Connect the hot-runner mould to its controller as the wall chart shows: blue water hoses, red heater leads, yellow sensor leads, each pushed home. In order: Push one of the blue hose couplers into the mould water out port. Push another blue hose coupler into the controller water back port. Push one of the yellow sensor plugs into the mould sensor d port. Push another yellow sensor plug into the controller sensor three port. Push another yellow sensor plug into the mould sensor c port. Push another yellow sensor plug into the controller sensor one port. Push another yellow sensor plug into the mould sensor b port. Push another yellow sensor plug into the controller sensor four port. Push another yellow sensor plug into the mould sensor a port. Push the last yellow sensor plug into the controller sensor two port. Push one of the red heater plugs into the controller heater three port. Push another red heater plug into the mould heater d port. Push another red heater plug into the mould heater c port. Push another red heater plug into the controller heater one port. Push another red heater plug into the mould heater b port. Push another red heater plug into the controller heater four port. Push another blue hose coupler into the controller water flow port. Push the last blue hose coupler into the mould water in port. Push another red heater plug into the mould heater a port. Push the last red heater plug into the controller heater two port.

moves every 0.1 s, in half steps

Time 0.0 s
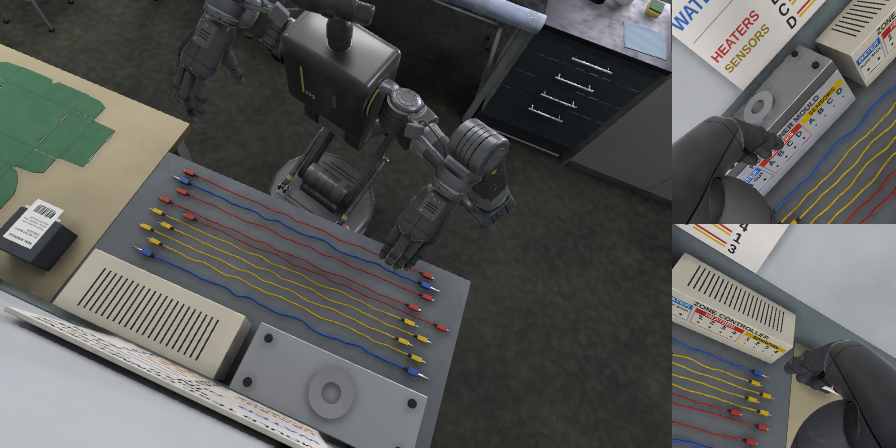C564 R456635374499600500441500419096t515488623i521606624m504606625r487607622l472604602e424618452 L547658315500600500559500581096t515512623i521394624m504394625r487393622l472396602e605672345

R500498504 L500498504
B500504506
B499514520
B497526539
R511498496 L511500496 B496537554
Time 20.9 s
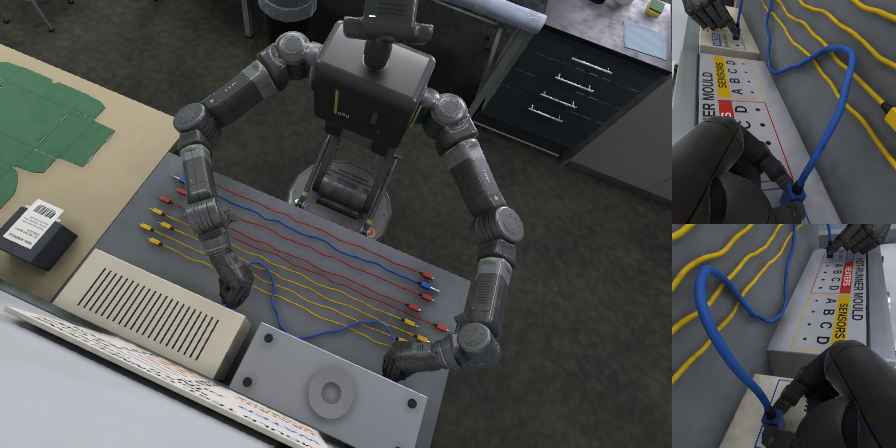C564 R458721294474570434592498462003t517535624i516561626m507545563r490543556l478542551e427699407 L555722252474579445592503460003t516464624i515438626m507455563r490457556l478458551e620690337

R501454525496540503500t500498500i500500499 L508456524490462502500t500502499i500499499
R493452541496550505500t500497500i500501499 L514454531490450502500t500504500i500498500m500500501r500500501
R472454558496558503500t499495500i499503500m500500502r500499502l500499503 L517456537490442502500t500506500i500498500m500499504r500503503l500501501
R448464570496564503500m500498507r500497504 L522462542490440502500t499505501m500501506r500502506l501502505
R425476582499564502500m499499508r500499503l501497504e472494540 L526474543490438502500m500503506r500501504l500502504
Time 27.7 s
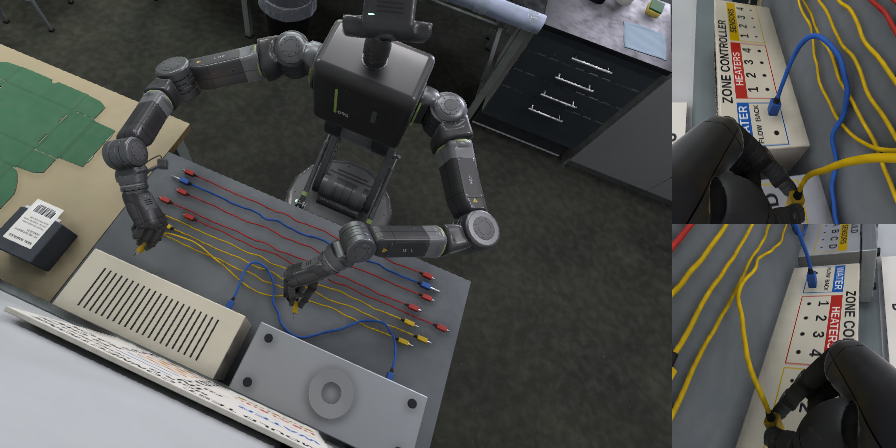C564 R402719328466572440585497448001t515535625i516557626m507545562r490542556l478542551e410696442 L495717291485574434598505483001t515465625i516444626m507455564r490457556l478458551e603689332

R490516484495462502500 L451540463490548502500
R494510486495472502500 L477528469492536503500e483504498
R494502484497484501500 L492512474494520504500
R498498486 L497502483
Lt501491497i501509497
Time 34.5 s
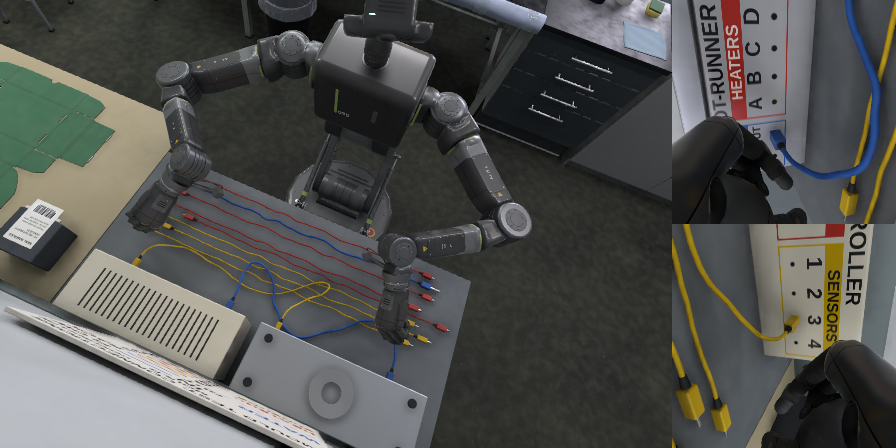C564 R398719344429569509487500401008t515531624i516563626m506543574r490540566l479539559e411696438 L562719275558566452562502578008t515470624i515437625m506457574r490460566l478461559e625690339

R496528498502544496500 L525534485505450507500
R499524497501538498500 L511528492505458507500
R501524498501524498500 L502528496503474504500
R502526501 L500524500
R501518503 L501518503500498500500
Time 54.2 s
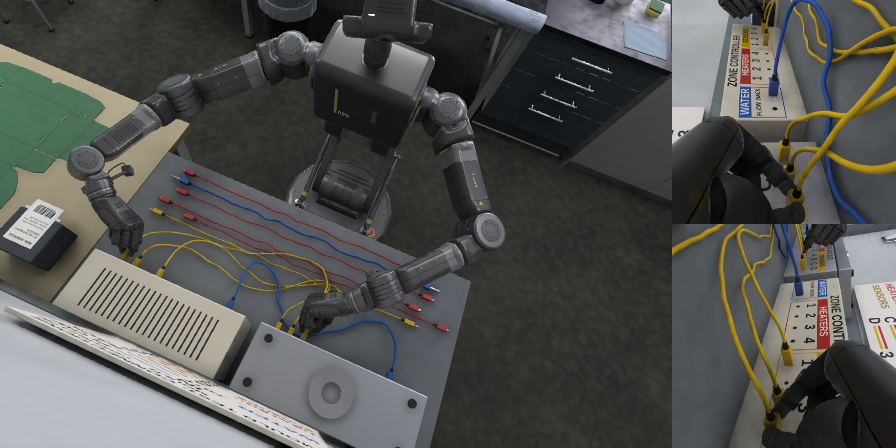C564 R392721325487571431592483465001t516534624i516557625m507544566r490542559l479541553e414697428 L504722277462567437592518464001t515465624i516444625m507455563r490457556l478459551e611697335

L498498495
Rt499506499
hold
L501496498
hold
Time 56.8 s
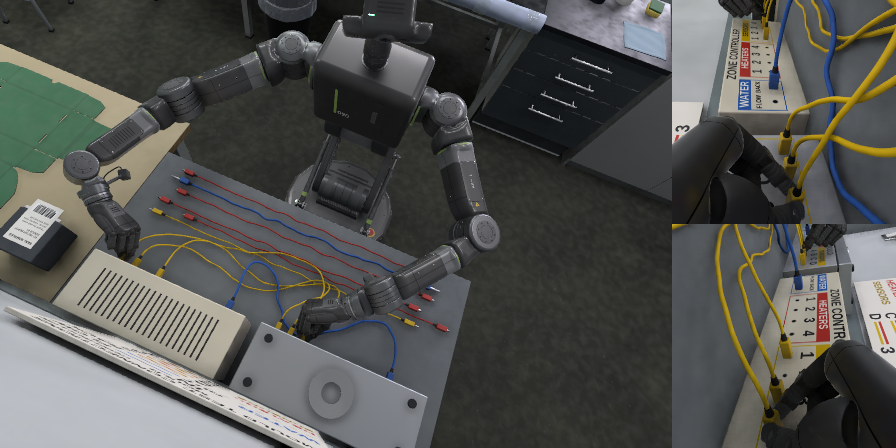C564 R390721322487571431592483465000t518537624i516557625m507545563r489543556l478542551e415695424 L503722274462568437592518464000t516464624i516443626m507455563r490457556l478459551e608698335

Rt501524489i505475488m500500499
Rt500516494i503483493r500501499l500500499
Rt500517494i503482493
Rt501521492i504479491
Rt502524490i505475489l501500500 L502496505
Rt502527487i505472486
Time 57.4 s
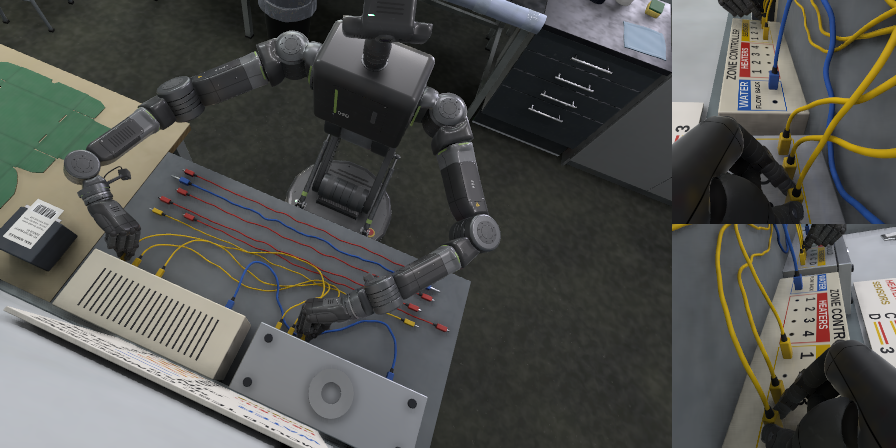C564 R390721322487571431592483465000t518536624i516557626m507545562r490544555l478542550e415695425 L503722274462568437592518464000t515463624i516443626m507455563r490457556l478459551e609698335

Rt503530485i506470484
Rt503531485i506468483r500499500
Lt506469485i507533482
Ri506468483
R504494506t502516494i503483493 L504494506t503483494i503518493
R504490506t500501500i500500501r500501500 L504490506t499500500i500500501
R504484506500506500500t500499500i500501500 L505482509500494500500t500501500i500499500
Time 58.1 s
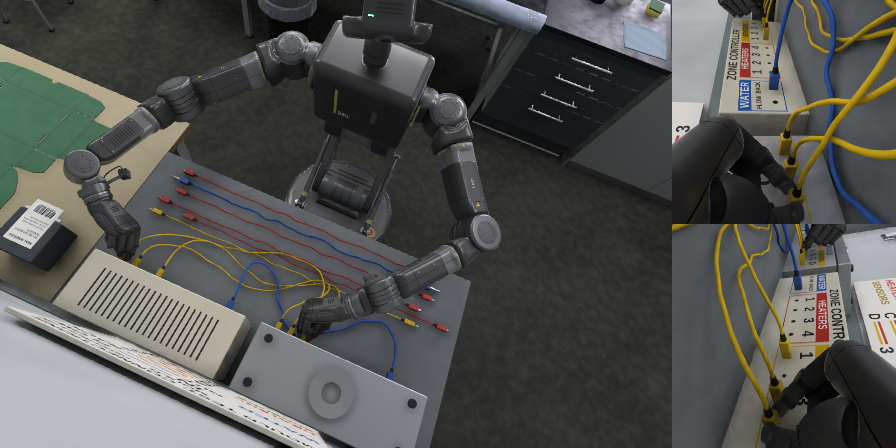C564 R390720322487571431592483465002t518535624i517559627m507545562r490543556l478542550e415695425 L503722274462568437592518465002t515465624i516442627m507455563r490457556l478459551e609697335

R506472510499516502500t500499499i499501499 L506472512498482499500t500501499i500499499
R510464516500528504500t500499499i500501499 L512464517494470499500t500501499i500499499
R516460521502538505500t499496500i499504500m500500502r500499501l500499501 L518462522495460497500t500503500i499495500m500500502r500501501l500501501
R520460527502544505500t498496501i499504500m500497504r500498505l501497503 L527462526495456497500t500504501i499495500m500500504r500500503l501502503
R524462538502550505500m500499504r500499504l500499504 L550464529495448496500m500501504r500502506l501502505
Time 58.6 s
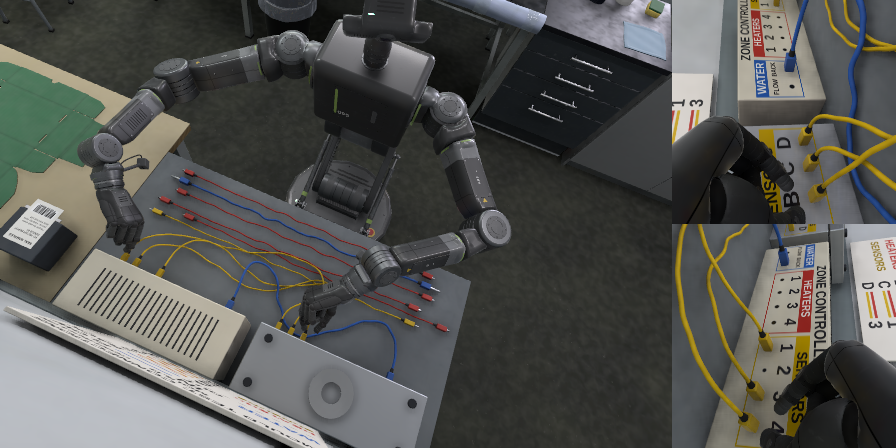C564 R392713327467571438580487441006t517532624i516563626m507543565r490542559l478540553e410693439 L508714279482566427598515489007t515469624i515438626m507455566r490458558l479460553e613693335

R525466550502554505500m499499507r500498506l501498504 L576466530494444495500m500503505r500501503
R529476559502556505500t499499500l501499505 L600476528495442496500m500502505r500503504e540500513
R532484562503556504500m500501504r500500503 L614486522498444495500r500502503l500500502e546496515
R531496564505556504500m500500502r500500502l500500503 L622498514501446494500m500500502r500501503e547498518
R527504564505560504500t499500500m500500502r500500502 L628508511501446494500m500500502l500500502e549498522
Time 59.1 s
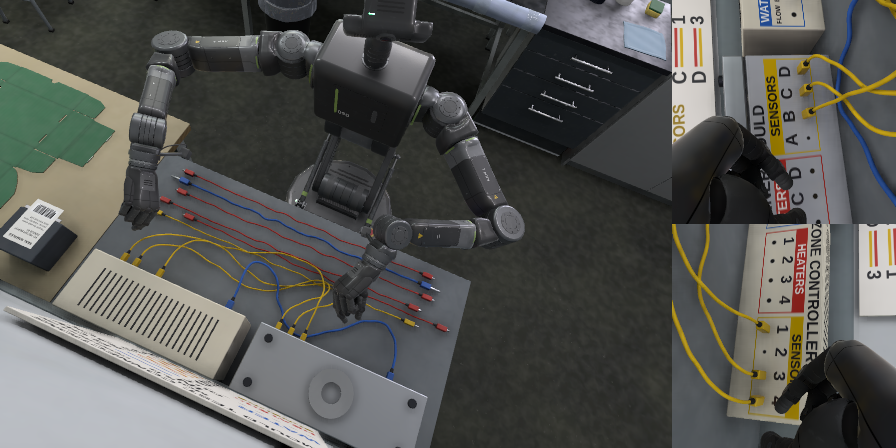C564 R398709341441570461547492412008t516530624i515564626m506543572r490541564l479539559e407687456 L533710284518564425594512532008t515470624i515436626m507458572r490461564l479461558e622693338

R523518562507562503500m500500502 L633516509503446493500r500499502l500500502
R521524557507564503500m500500502 L632524508505444494500m499499501
R518532546508564502500r500500501 L623528504509442495500m499499501
R515536538506564501500 L611534500511438496500
R508538529506562501500 L589536499511438496500m500499501
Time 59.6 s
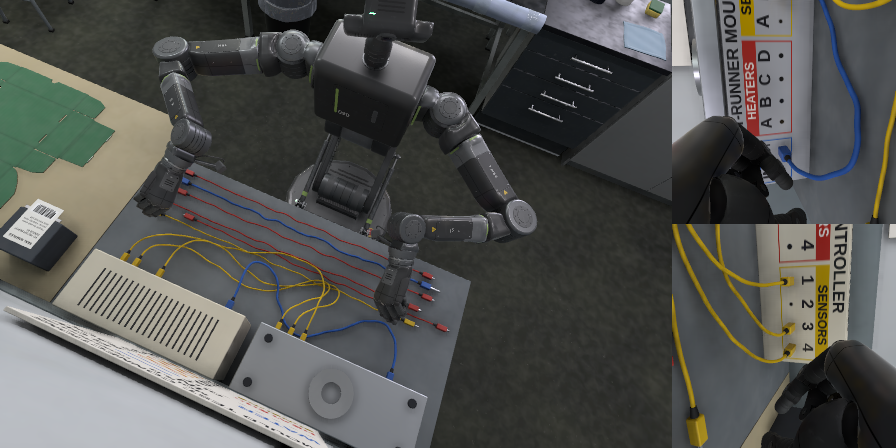C564 R402716354429570498499497400008t515530624i515564626m506543574r490541566l479539559e407689453 L563716286550567445570507571008t515470624i515436626m506457573r490460566l478461559e632694343

R508538520507560499500 L565538498512440499500
R505534509507554499500 L538538499511444501500e462512482
R505532504505548498500 L521534499510450503500
R502530501504534500500 L509532500508464502500
R502530501503518499500 L504530500
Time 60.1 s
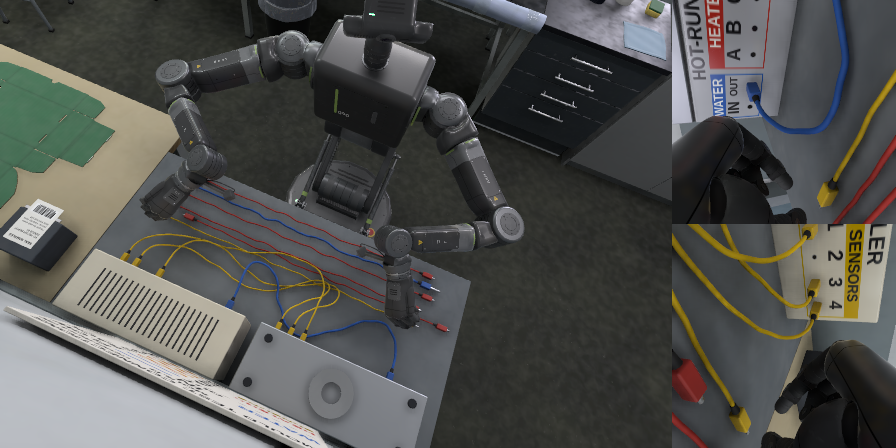C564 R402724356434571526463500407008t515530624i515564626m506543574r490541566l479539559e410695439 L570725286565571472538501592008t515470624i515436626m506456574r490460566l478461559e625697340

R504524502 L504522502
hold
L501502503
hold
hold
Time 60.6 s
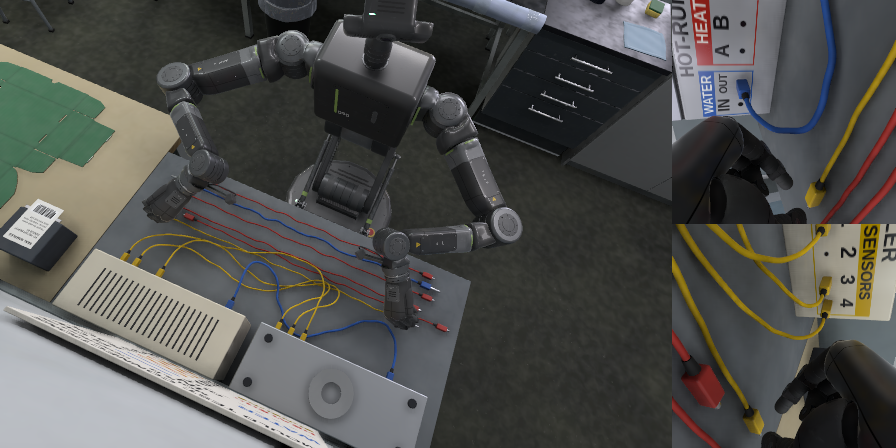C564 R403727356435571527462501407008t515530624i515564626m506543574r490541566l479539559e411697438 L571728286565571473538501593008t515470624i515436626m506456574r490460566l478461559e624698340

hold
hold
L500498500
L499498497
hold
L500498500
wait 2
R498508504 L504508502
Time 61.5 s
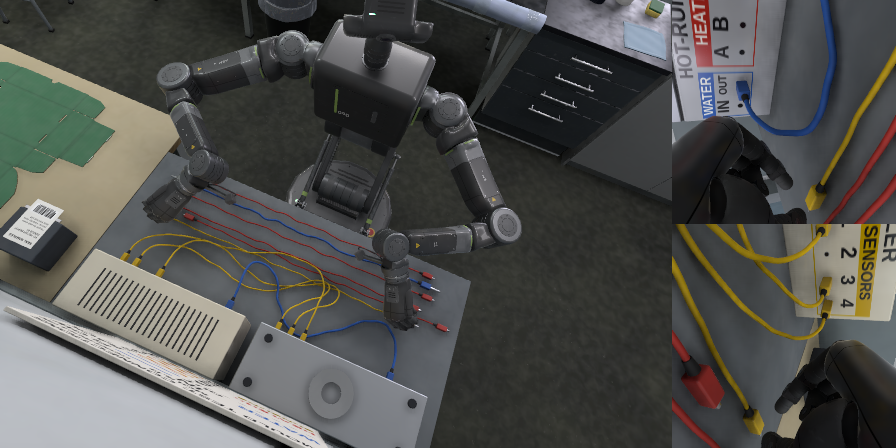C564 R403727356435571527462501407008t515530624i515564626m506543574r490541566l479539559e411697438 L570728286565571473538501593008t515470624i515436626m506456574r490460566l478461559e624698340

R496516503499500502500 L504520500
R496524505 L504528500
R499524502 L503528499
R501516503 L502518501
L502508501
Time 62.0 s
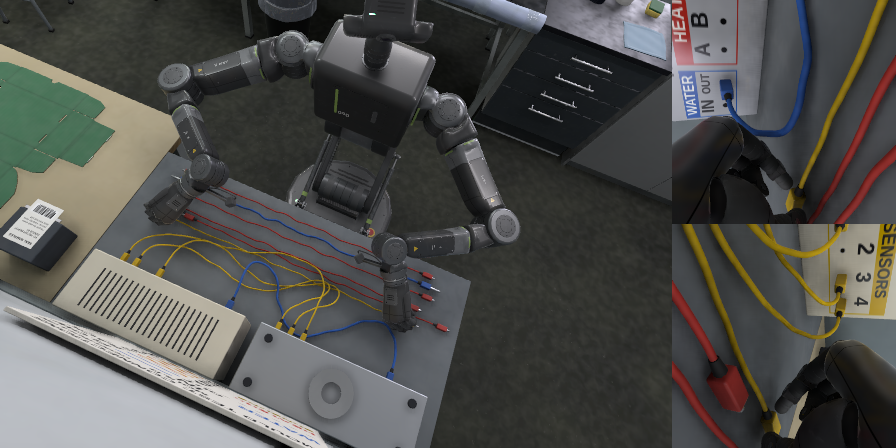C564 R402732356434570527462500407008t515530624i515564626m506543574r490541566l479539559e411699439 L571733286566570473538501593008t515470624i515436626m506456574r490460566l478461559e625701341

hold
hold
Rt500505500i500495500 Lt501495500i501506500
R499500502 L500500500
R500502500t500505500i501494500 Lt501495500i501506500
Rt500505500i501494500 L499502502t500496500i501507500
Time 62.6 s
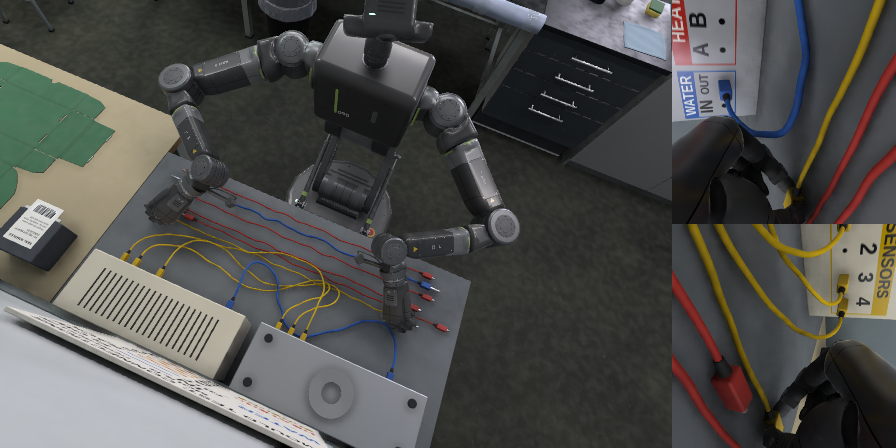C564 R402732356434570527462500407002t515534625i516559626m506543574r490541566l479539559e411699439 L571733285565571473538501593002t515466625i516441626m506456574r490460566l478461559e625701341

Rt500503499i500496499 L501500503t500498499i500504498
R500494500t501507497i501493497m500500498r500500498l500501499 L501496503t500494498i501508497m500500498r500500499l501500499
R502484501499490497500t502511496i502489495m500500497r500500497l501500497 L498484504499510502500t501489496i502512495m500500497r500500497l501500497
R506468501497478496500t502512496m500500497r500500497l501501497 L495468506500522504500t501488496m500500497
R510450498495462496500m500500497r500500497e484464541 L485450508500538509500t501492498i501508498m500500497r500500497l501500497
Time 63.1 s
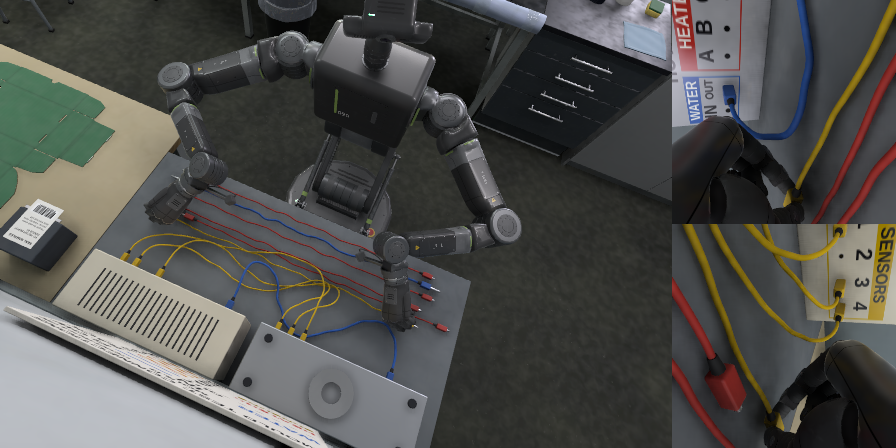C564 R402730356434571523468500405000t515535624i516557625m506543571r490541563l479539557e410698441 L570731285563571469543502590000t515465624i516443626m506456571r490460563l479461557e626700342

R515440492495452496500m500500497r500500497l500500498e483458549 L475440510500548509500t501496499i501505499m500500497r500500497
R518434482496444494500m500500497r500500497l500500498e486460547 L455438510499556511500t501495499i501506498m500500497r500500497l500499498
R523438471496440494500m500500497r500500497l500500498 L436440509499558511500t501494498i501507497m500500497
R523444462496438494500 L414444507501562512500t501492497i501508497m500500497r500499498l500499498
R522452455496438494500m500500497r500501497l500501498 L401452508500562509500t501490497i501508497m500500497r500499498e487482489
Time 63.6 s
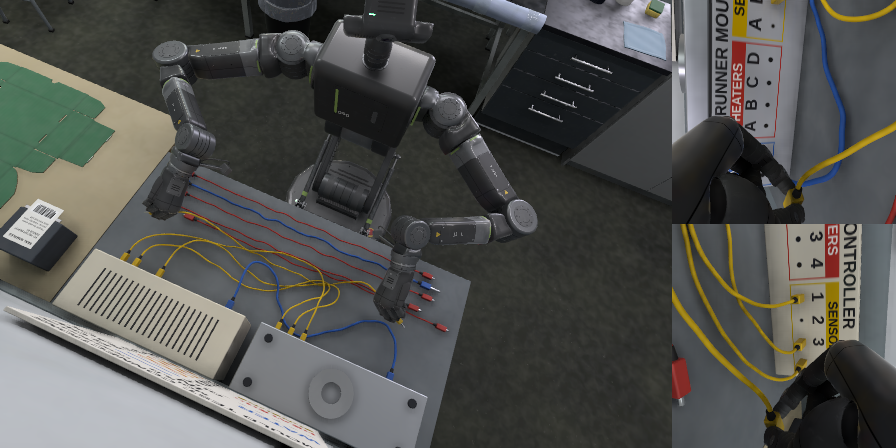C564 R406718351433574495506499400000t515535624i516557625m507544567r490541559l479540554e408690451 L560720286542575448573506568001t515466624i516443625m506456567r491460560l479460554e633694344

R519464447497440496500 L392462503498562508500t501489497i501509497m500500497r499499498l500499498e475486483
R515474441496440498500m500500497l500501498 L389476500498560508500t502488496i502510496r499499498
R514492438496438498500m500501498r499501499 L387492494498560508500m500499498
R512502439495438497500 L392504488497560507500r500499498l500499499
R507516444494438499500 L403518484494562508500t502490497
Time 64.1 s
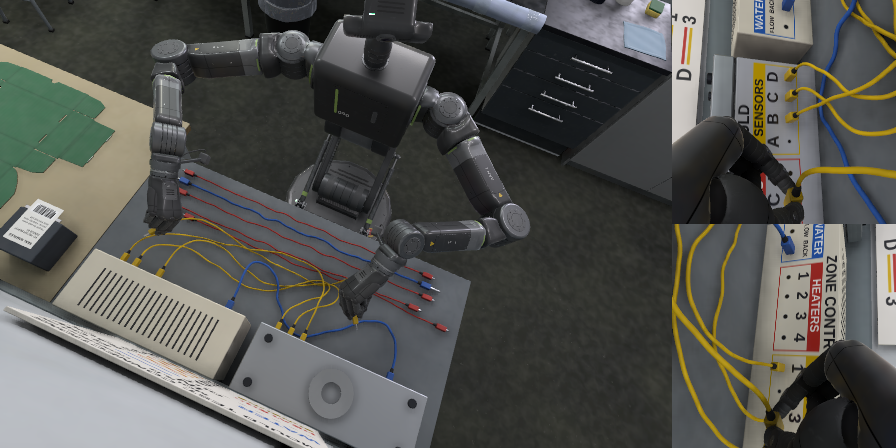C564 R411713335447575460557496418001t515536624i516558625m507545563r490542557l478541551e408688449 L530714285505576435597511520001t515464624i516442625m506455563r490458557l478459552e625693340

R499524451493440501500 L418528481494562508500
R492530456492442503500 L441534476494558508500
R490530462492444503500 L458534473494556508500
R491528469493450501500 L478528472491548509500
R492518476493458501500 L489522477492540507500
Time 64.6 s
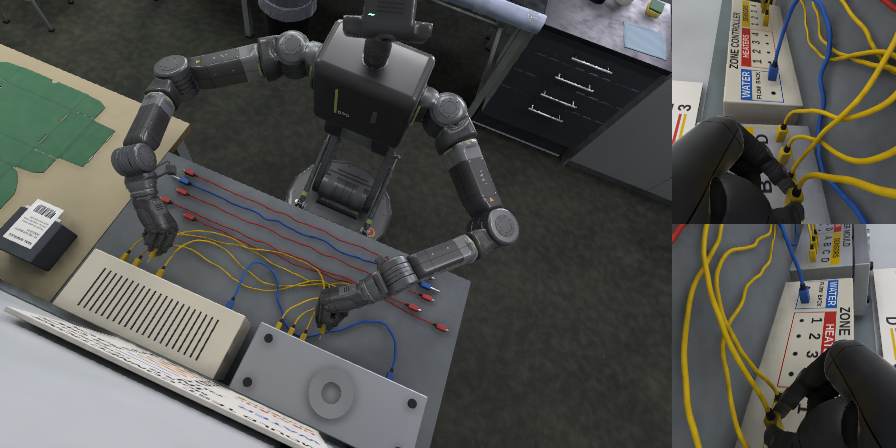C564 R410719325468572439585493448001t515536624i516558625m507545563r490542556l478541551e410694440 L515720280473572436596516478001t515465624i516443625m506455563r490458556l478458551e619696338

R493508481495472502500 L494510480495526506500
R496502485 L494502484t501491497i501509497r500499499
R498498490 L496498489t501495499i500505499r500499500
R500496496 Lt501496499i500504499m500501501r500500501l500501501
Lm500501502r500501502l500501502
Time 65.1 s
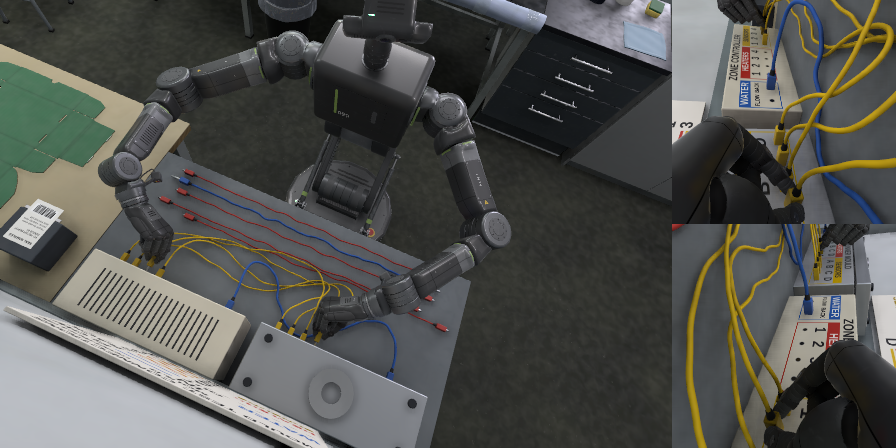C564 R408721321478570432592492462001t515536624i516558625m507545563r490542556l478541551e412696434 L512722276461569439591519464002t515465624i516442626m506455563r490457556l478458551e616698337

Lm500501503r500501502
Lr500500502
R500498500t503512496i502488496m500500499r500501499l500501500 L502500501
R499500497t503513496 L501500498t501494498i501506498
R498500495 L501500494497498501500
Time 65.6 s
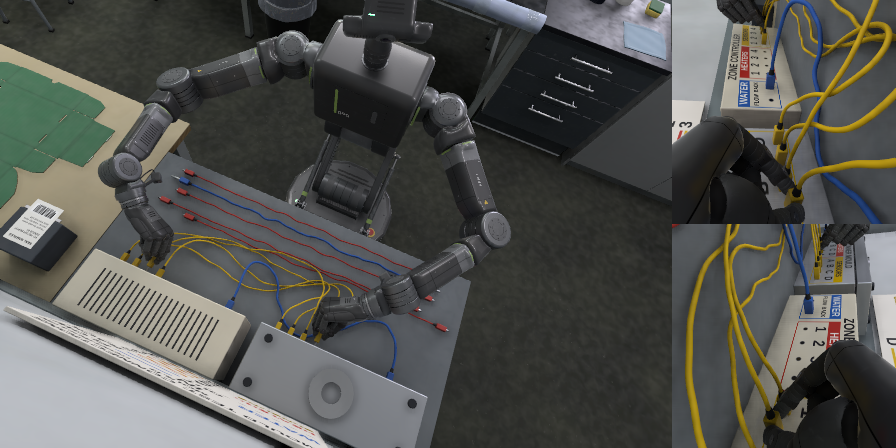C564 R408721320478570432592493462001t516536624i516558625m507545563r490543556l478542551e412696433 L512722276462569439591519464001t515465624i516442625m506456566r490458559l478459553e616698337

R496500494 L498498490e491494496
R497498492t501512496 L497500488i501505499
R497496492 L495498487500500500500
R497496492 L497500492
hold
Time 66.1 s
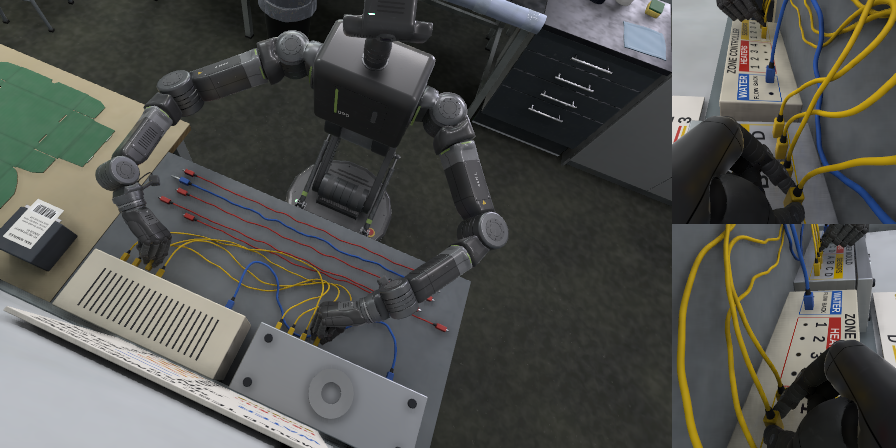C564 R407721318478570432592492462000t516536624i516558625m507545562r490543556l478542551e413697431 L512723273462569438591519464001t515465624i516442626m506456566r490458559l478459553e614698337

L501496498i500506498
Lt501493498i501508497m500500499r500500499
Lt501491498i501509497m500499498r500500498l501500499
Lt501490497i501509497r500499498
Rt502515495i503484494m500500501 Lt502485495i502513495
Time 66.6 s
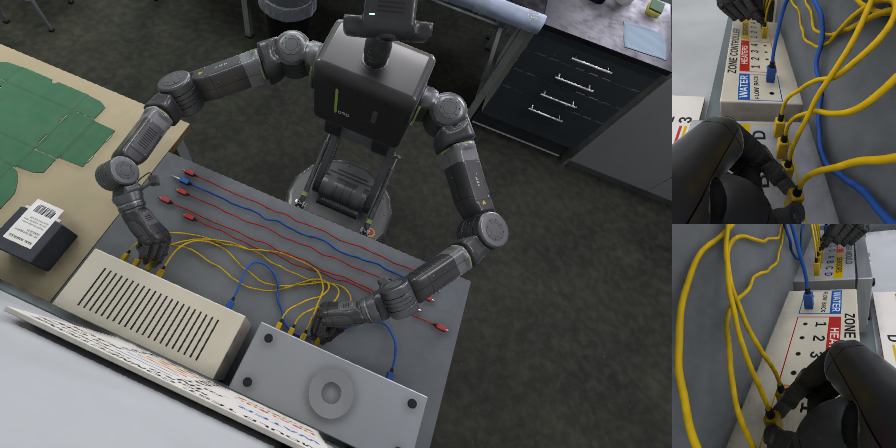C564 R407721318478570432592493462000t516536624i516558625m507545562r490543556l478542551e413696430 L512723273462569438591519464001t516465624i516443625m506455564r490458557l479459552e614698337

R499498497t503525489i505474488r500500501l501499501 L500498496t503475490i504523490
R498498495t504531485i506469483 L497498492t504468485i506530484
R495498491 L496500489i506531484m500500499l500499499
R494498490r500500499l500500499 L496500489r499500499
R492500489 L497500488m500500499
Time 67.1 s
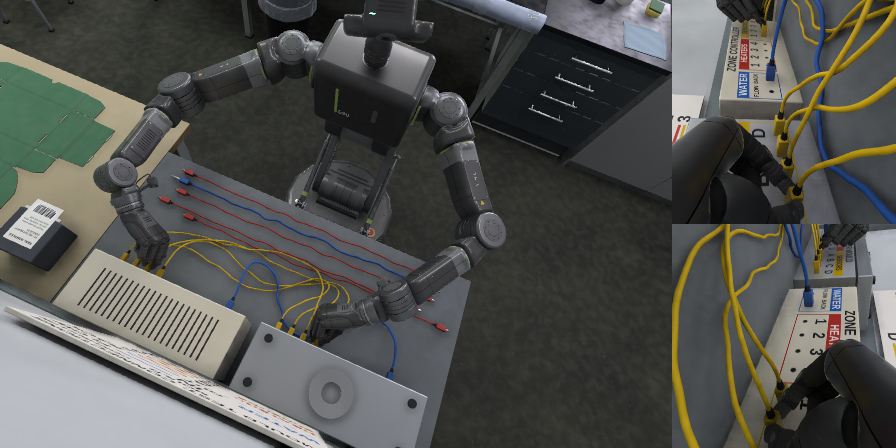C564 R406721317478570432592493462000t516537624i516557625m507545563r490543556l478541551e414696429 L511723272462569439591519464000t516463624i516443625m506455563r490457557l478458551e613698336

R492500489 L498498486
R490500489 L498500481
R491500487 L499500479
R490502484 L498500477
R488502483 L497502479
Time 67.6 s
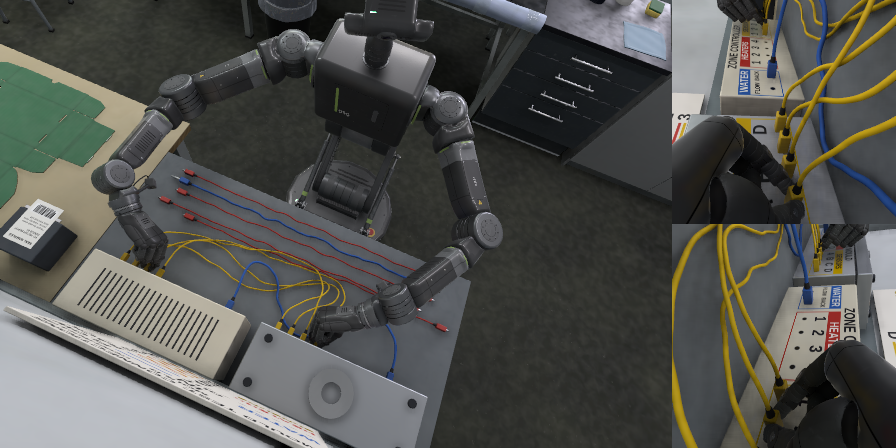C564 R406721316479570432593492463000t516537624i516557625m507545563r490543556l478541551e415696426 L510723270461569439591519463000t517463624i516443625m507455563r490457556l478458551e610699336

R488502483 L497502479
R489502486 L497502479
R489502486 L497502479i506532483
hold
L497502479
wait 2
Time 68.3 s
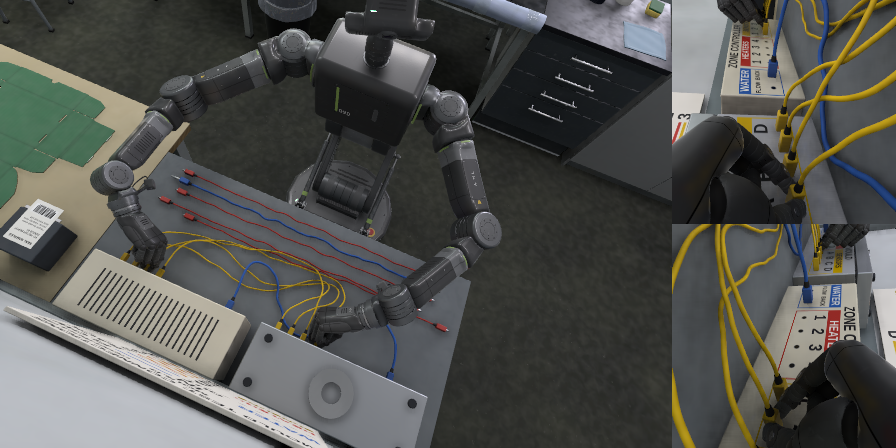C564 R406721315479571432593492463000t518537623i516558625m507545563r490543556l478541551e415696425 L510722270461569439591519463000t518463624i517443625m507455563r490457556l478458551e609699335

R498502499 L500502496
R506500510 L503502508
R506500512 L503500508
R505498509 L501500507
hold
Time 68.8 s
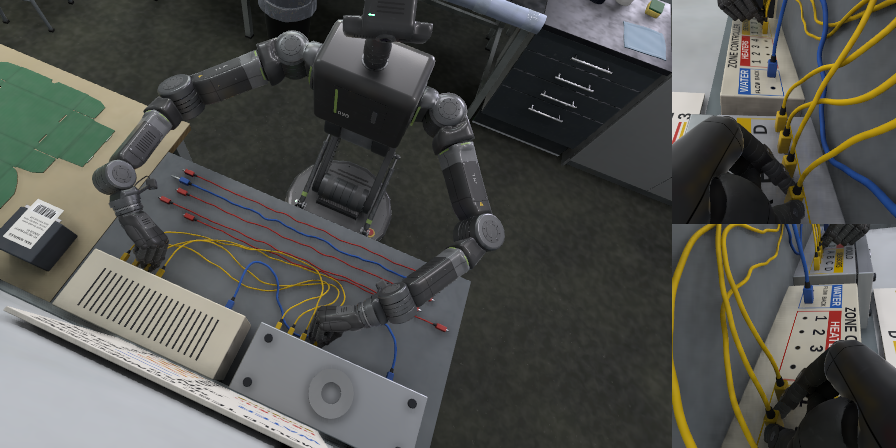C564 R406721316478570432592493462000t516537624i516557625m507545563r490543556l478541551e414697428 L510723270462569438591519464000t516463624i517443625m507455563r490457556l478458551e612698336

hold
hold
R504494506t502516494i503483494 L503494504t502484494i502517493
R504488506500502500500t501500500i500499500 L503490504t501500500i500501500
R505480509500510500500t500499500i500501500e491484514 L504480506498488499500t500501500i500499500
R508470511500520500500t500499500i500501499 L506468512496476498500t501501500i501499500
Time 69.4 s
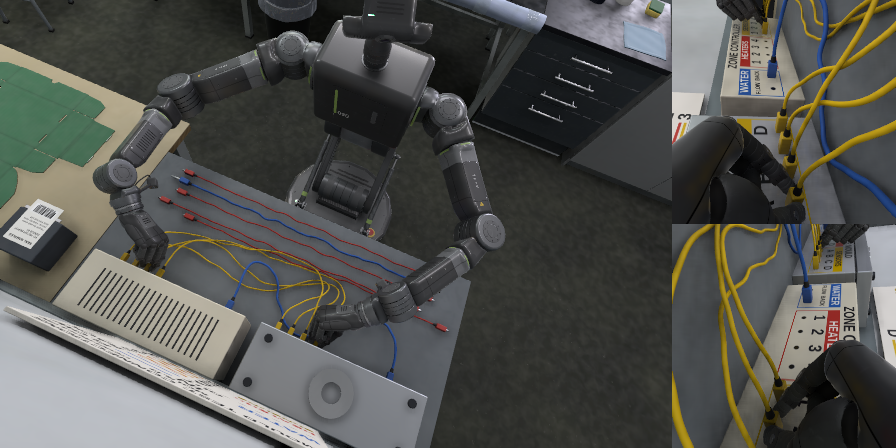C564 R406720316476570433591493460002t516535624i516560626m507545563r490543556l478541551e413696429 L510722271463569438592518466002t516465624i516441626m507455563r490457556l478458551e613698336

R513460520502530501500t500498499i500501499 L516458521494464499500t500501499i500498499
R517458524504538502500t500495500i500503500m500500502r500499501l500499501 L528458529493456497500t500503500i500497500m500500501r500500501l500500501e530482506
R520460532504544502500m500499505r500497503l501498503 L553460532493448497500t499504500i499496500m500502504r500500502l500502503e538502514
R525464541502548501500m500499504r500498506l501499505 L580462532494442495500t499503501m500502505r500502506l500501503e545506517
R531470555503552499500t499499501i499501500m500498505l501499503 L609468528495442496500m500501507r500501504l501502505e558502523
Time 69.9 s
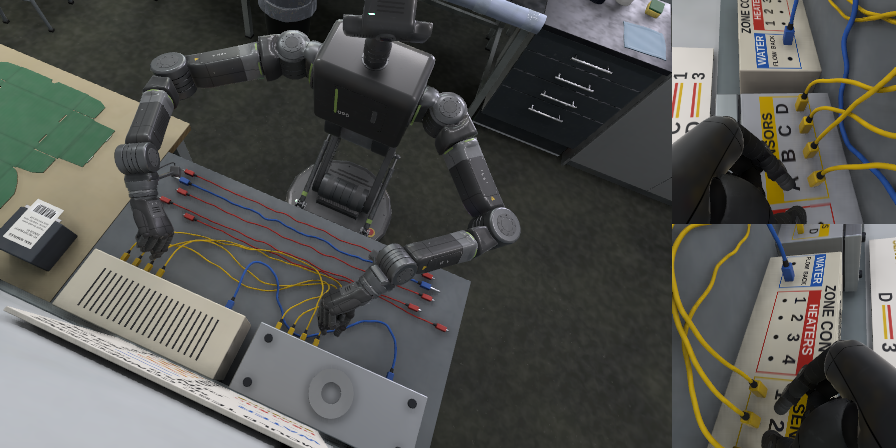C564 R409712323457571445575495434007t516531624i516562625m507544567r490540560l478540554e409688439 L520713276490566426599514499007t516469624i516437625m507457567r490458559l478459554e621694338

R534476563503554499500m500498504r500500503l500500502 L626480523496444494500m500500506l500500503e564498529
R535486566503556499500m500499504r500500502l500500502 L634492518498450495500r500500502l500500502
R535496566502556501500r500500502 L633498513501454494500m500500502l500500502
R535508566504554502500r500500502l500500502 L631506510503456495500m500499502r500500502
R534514563504554502500m499501501r500500502 L630512507503456495500r500500502
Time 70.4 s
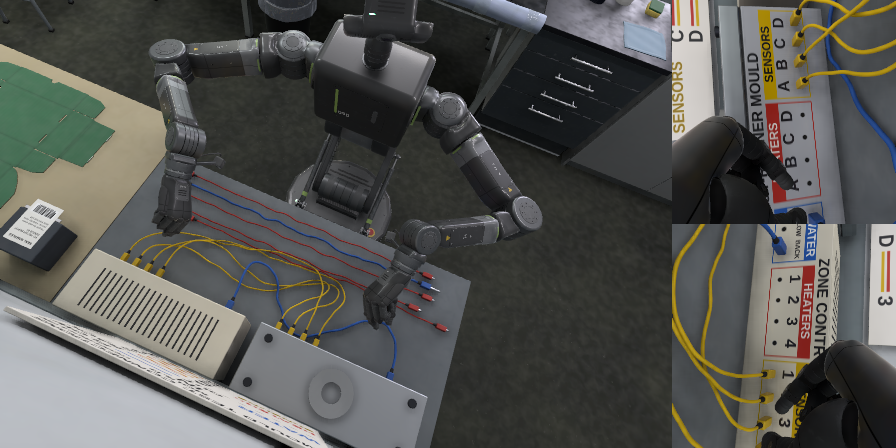C564 R416710338438572469541497409007t515531625i515563625m507542572r490540564l478539557e408686446 L551710281522565427592511537008t515470625i516437625m507457573r490459563l478460558e637693346

R532522558504556502500m499501501r500500502l501500502 L631520505504454495500l501500501
R530528552504556502500m500501501 L632524504505454494500
R526532543504556502500m500501502 L626528501507450495500r500501501
R520534536504554502500 L616534498508444497500l500501501e524492520
R516536528504554500500 L592538498509442500500r500501501
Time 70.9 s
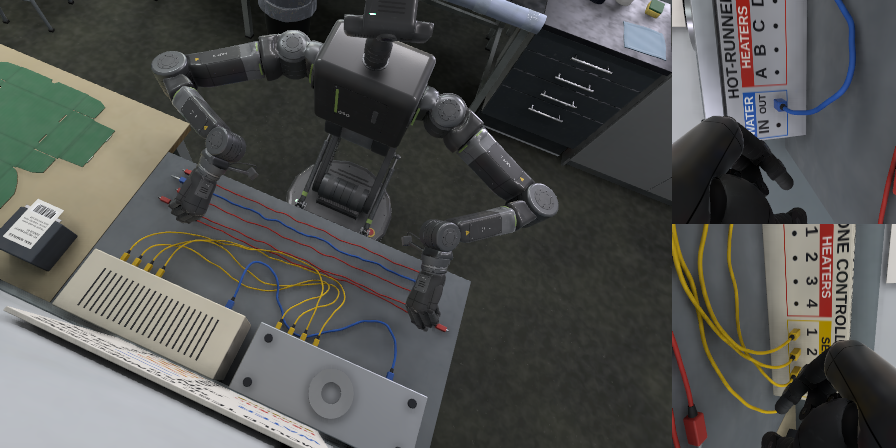C564 R422716350430571499499498400007t515531625i515563625m506543574r490540566l479539559e410690438 L582717282549567444571506570008t515470625i516437625m507456574r490460565l479461559e648691355

R510538520504552500500 L569540500509442500500
R506532510504546500500 L537536502509448500500
R503528504504542502500 L517532502508454502500
R501526503504528502500 L504528502505468503500
R501528503 L502526501
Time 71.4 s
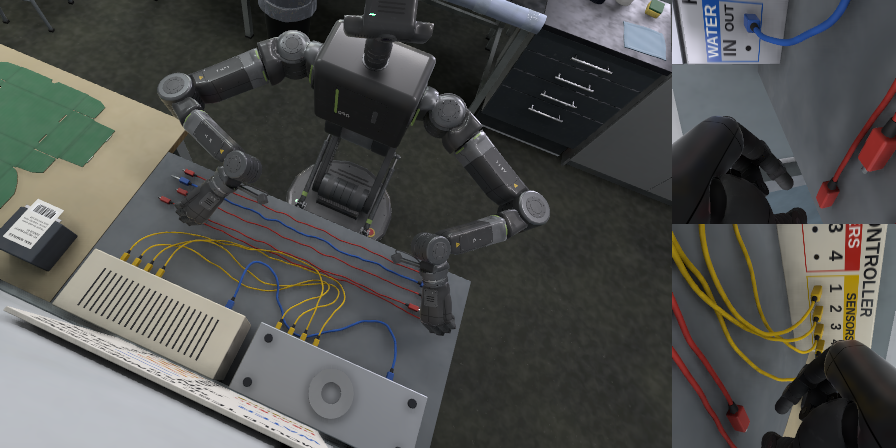C564 R424724353434571526464501407007t515531625i515563625m506544575r490540566l479539559e415695425 L592726283565570471539502592008t515470625i516437625m507456574r490460566l478461560e642694351

R501520503500504500500 L501518503
hold
L499502502
R499500502
hold
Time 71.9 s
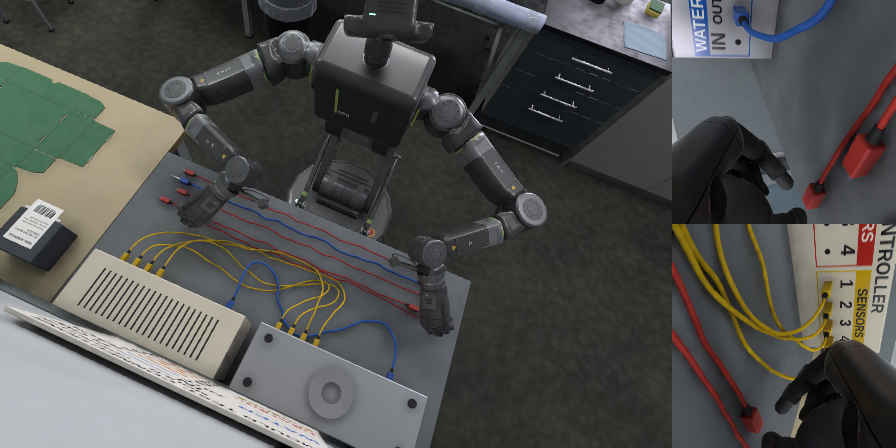C564 R424726353435571527463501407007t515531625i515563625m506544575r490540566l479539559e415697425 L593728283566570473537501593008t515470625i516437625m507456574r490460566l478461560e642696351

hold
hold
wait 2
R497510501e500496500 L498506504
R497520501 L498514504500502500500
R497528501 L497522505
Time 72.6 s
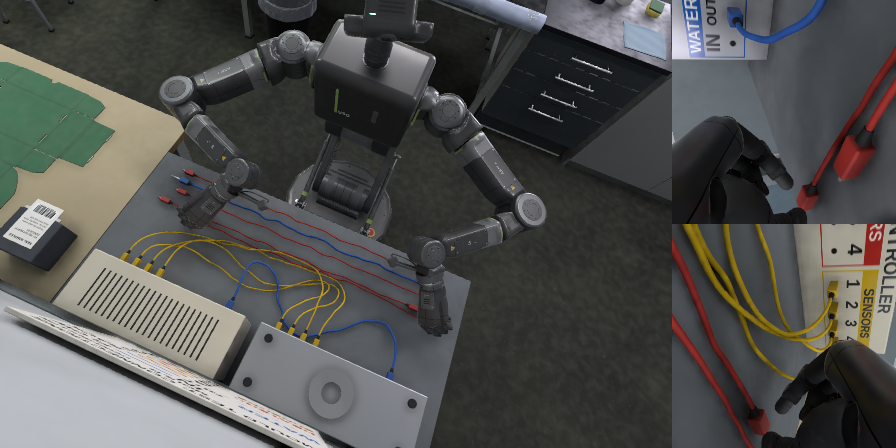C564 R424729353435571527463501407007t515531625i515563625m506544575r490540566l479539559e415696425 L592730283565570472538501593008t515470625i516437625m507456574r490460566l478461560e642696351

R499526502 L498520504500502500500
R502516501 L498514504
hold
R501500503
Rt501500500
hold
Rt501506500i501495500 Lt500494500i500505500
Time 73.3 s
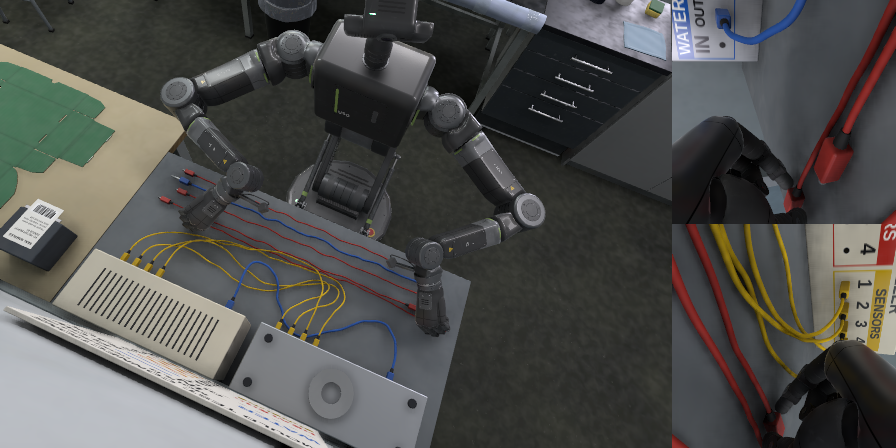C564 R424732353434571527463501407007t514531625i515563625m506544575r490540566l479539559e415698425 L592733283565570472538501592008t515470625i516437625m507456574r490460566l478461560e642697351

R499500502 L499498502
Rt501506500i501495500 L499500502t500495500i501505500
R497502501t501503499i500499500 Lt500498499i500502499
Rt502508498i501494499m500500499 Lt501494498i501506498m500500499r500500499l501500499
R497500501t502512497i501490497m500500497r500500497l500500498 L500498500t501490496i501510496m500500497r500500497l501500497
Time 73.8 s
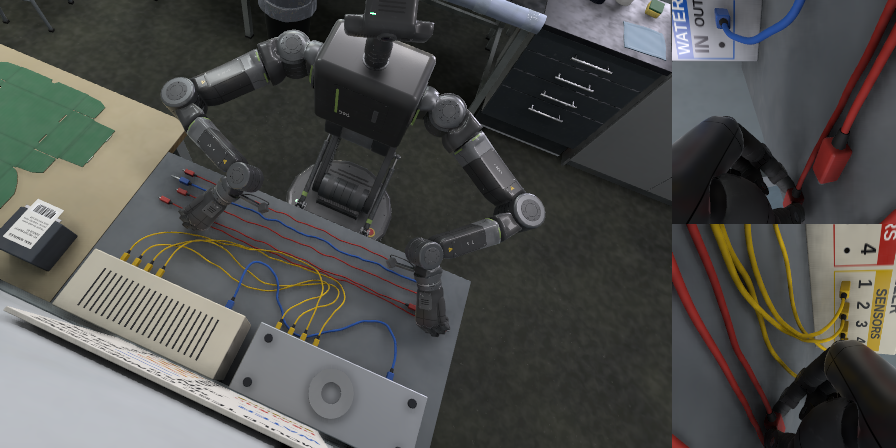C564 R424732353434571527463501407002t514534625i516559626m506544574r490540566l479539559e415698425 L592733283565570472538501592002t515465624i516441625m507456574r490460565l479461559e642697351

R499490502500494500500t503515496i502488496 L497488501500506500500t501488496i502511496
R504478502499484497500i502488496m500500497r500500497l501500497 L494476504501518503500m500500497r500500497l501500497
R508460497496470494500m500500497r500500497 L487458505500532504500t501489497m500500497r500500497l501499497
R513446491496458489500m500500497r500500497l501501498 L475444506502544505500m500500497
R517436479496448489500m500500497r500500497l500500498 L453436506502554505500m500500497r500500497l500500498
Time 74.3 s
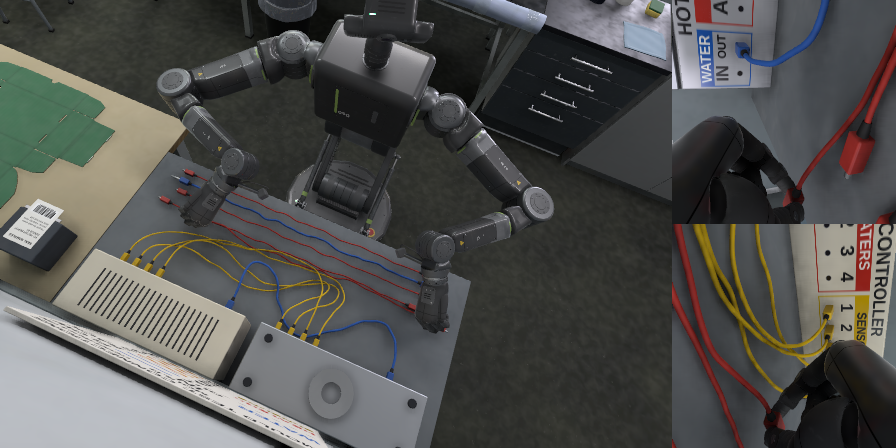C564 R426725351434574512482501402001t514535625i517558626m506544569r490540561l479540555e413695430 L588726283556572460557501582001t515465624i516441625m507456569r490460561l479460555e646694354

R520436468496442489500 L427432505502560505500m500500497l500500498
R524442454498440490500m500500497r500501497l500500498 L403440502502560505500m500500497r500499497l500500498
R530448443498440490500 L386450502503558504500e470490470
R530460433499440493500m500500497r500501498l500501498 L376464500501556503500m500500497l500499499
R529470427497438496500e502484487 L371472495501556503500
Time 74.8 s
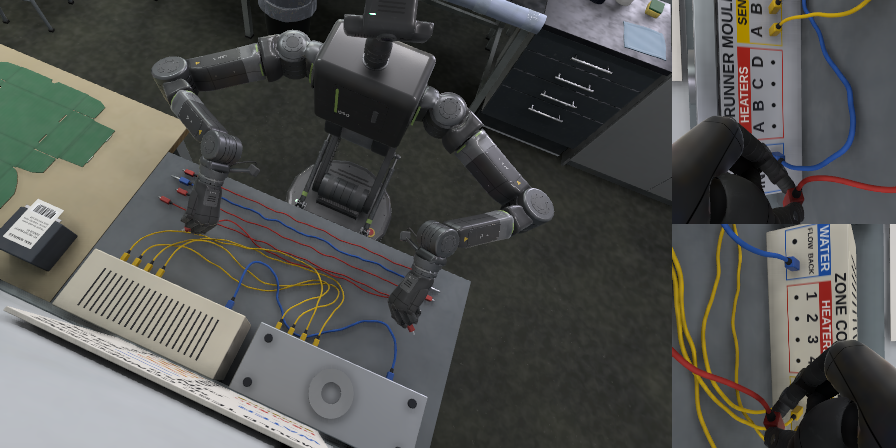C564 R432714338440578481530500405001t514535625i517558626m506544565r490541557l479540552e410689435 L563714282530574440588502547001t515465624i516442625m507456564r490459557l478460552e643690350

R527486422498438499500m500501498r500501499l500501499e504492482 L368482492499556502500t502489497m500499498r500499499l500499499
R520500421496438500500e507496477 L369494490499556502500
R515514423496438500500 L375506486496558503500
R505524429495438502500m500500499r499501499l500501499 L389522482496560503500t502489496r500499499l500499499
R500528440491440505500 L411528477495560502500
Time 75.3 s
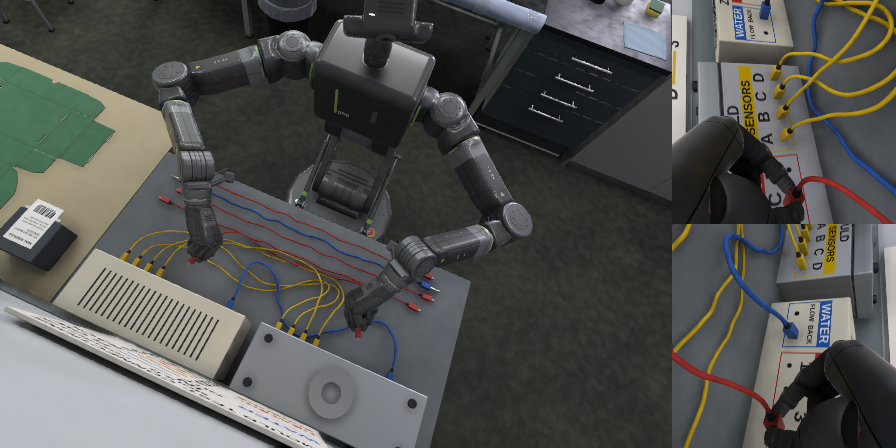C564 R436715319456577453572498431001t514535625i517558626m506545563r490542556l478542551e412689430 L532716278499574432600503502001t515464624i516441625m507455563r490458556l478458551e628693341

R495532451489442504500 L437534474495560502500
R491530463488448506500 L461532475494556504500
R489526472489454504500 L481528475494548504500
R490516480491466505500 L489518477494536504500
R491506482495480502500 L493510481
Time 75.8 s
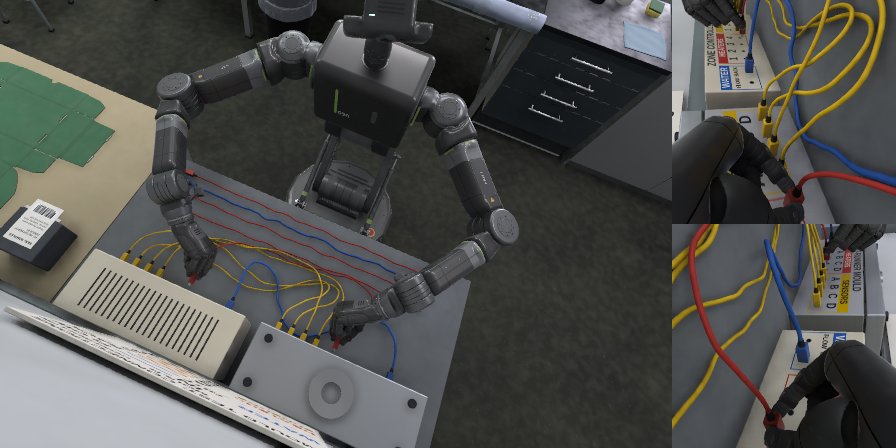C564 R434721311475571435592497461001t514535625i517558626m506545563r490542556l478542551e414694426 L523722272472570435593504464001t515464624i516441625m507455563r490458556l478458551e621696338

R494498486 L494500486
hold
R500498500
L501498503
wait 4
R502498501
hold
hold
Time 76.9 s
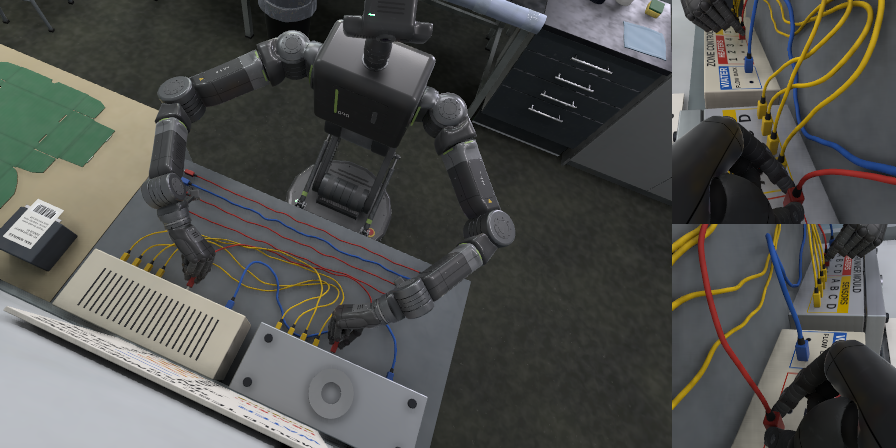C564 R434721309476571434593497462001t514535625i517558626m506545563r490542556l478542551e415695423 L523722270471570435593504463001t515464624i516441625m507455563r490458556l478458551e619697338

hold
R499496502t502515495i501487495r500501500 Lt503488497r499499500
R497494501500502500500 L500498500t503488496i501511496
R496492500i502486495 L500498500500498500500
L498498499
R497496496 L499498497
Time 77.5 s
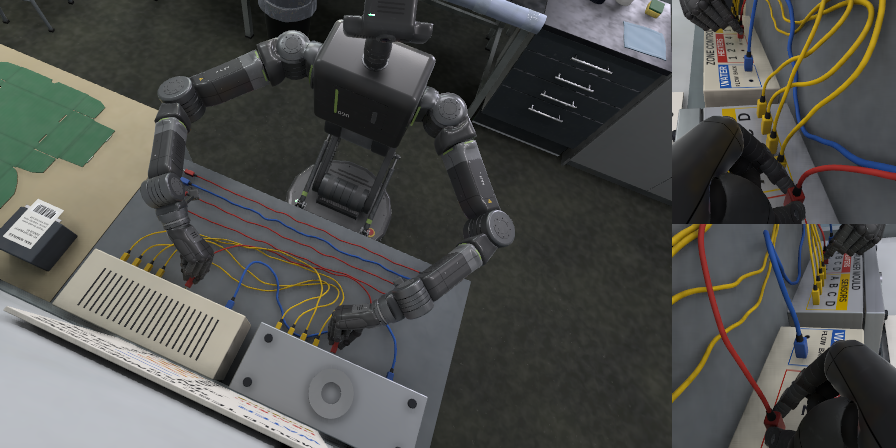C564 R433721309475571434592497462001t514536625i516558626m506545563r490543556l478542551e415694423 L522722270472570435593504464001t516464624i516441625m507455563r489457556l478458551e618697338

R498496495 L498498495
R497496492 L497498492
R497496492 L497498492
hold
hold
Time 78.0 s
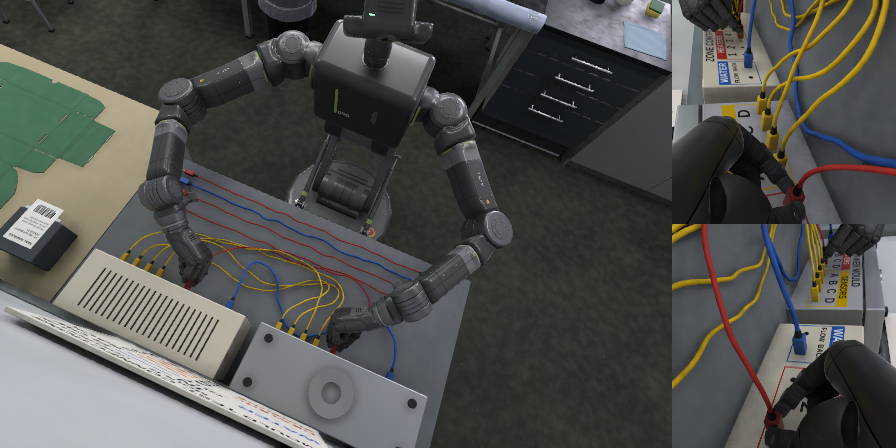C564 R433721307475571434592497462001t514536625i516558626m506545563r490543556l478542551e416695421 L522722268472570435593504464001t516464624i516441625m507455563r489457556l478458551e617697337

hold
hold
R496500498t503523491i504478491m500500501r500500501l501499501 L500498496t502480492i504520492m500501501r500500501l501500501
R495502496t505533484i507468483 L500498491t503470486i506529486
R493502492t505534483i507467482 L499500488t503469485i505531484
